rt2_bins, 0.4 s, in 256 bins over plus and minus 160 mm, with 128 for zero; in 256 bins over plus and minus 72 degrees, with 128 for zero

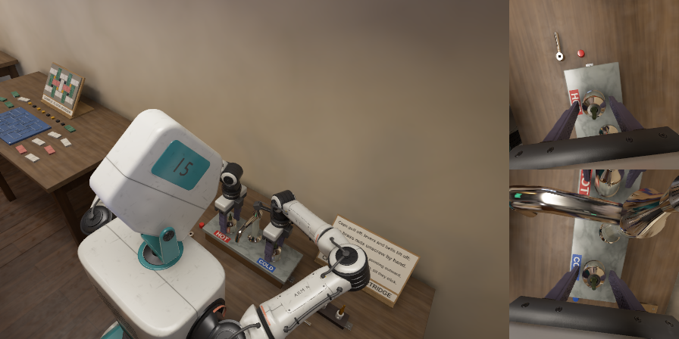R 451 -94 942, 0 0 -100, 100 7 0, 72. L 437 108 942, 0 0 -100, 100 7 0, 72. Base. Camera -149 -398 1886, 62 44 -65, 63 -77 7

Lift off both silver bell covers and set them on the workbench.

0 128 128 128 128 128 128 192 128 128 128 128 128 128 192 128 128 128
